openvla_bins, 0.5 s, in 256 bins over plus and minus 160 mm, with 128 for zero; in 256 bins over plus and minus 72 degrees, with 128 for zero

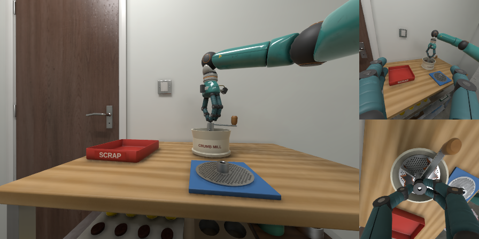R 130 -9 502, 1 100 0, 35 0 -93, 19, tips 0 -19 145, 12 16 146, -12 18 146. L -308 -178 145, 59 7 81, 81 -8 -58, 126, tips 0 75 145, 12 -74 147, -12 -74 147. Base. Head -25 0. Camera 141, 0 -100 0

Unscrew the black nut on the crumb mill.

127 127 127 127 26 128 9 128 128 128 128 128 128 128 128 128 128 128 128 128 128 128 255 128 128 128 128 128 128 128 128 128 128 128 128 128 128
